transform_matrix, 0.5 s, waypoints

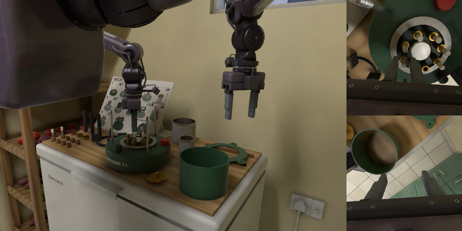R 456 -325 243, 0 0 -100, 74 -68 0, 69. L 496 82 125, -1 0 -100, -79 -61 1, 22. Base. Camera -220 -451 407, 86 44 -25, 46 -89 2
right matrix: 0.676 0.737 -0.002 0.456 0.737 -0.676 0.005 -0.325 0.002 -0.005 -1.000 0.243; gripper: 0.069
left matrix: 0.611 -0.792 -0.008 0.496 -0.792 -0.611 0.000 0.082 -0.005 0.006 -1.000 0.125; gripper: 0.022
base: 0.000 0.000 0.000

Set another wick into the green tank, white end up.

right matrix: 0.676 0.737 -0.002 0.456 0.737 -0.676 0.004 -0.325 0.002 -0.004 -1.000 0.243
left matrix: 0.601 -0.799 -0.007 0.495 -0.799 -0.601 0.001 0.091 -0.005 0.005 -1.000 0.158
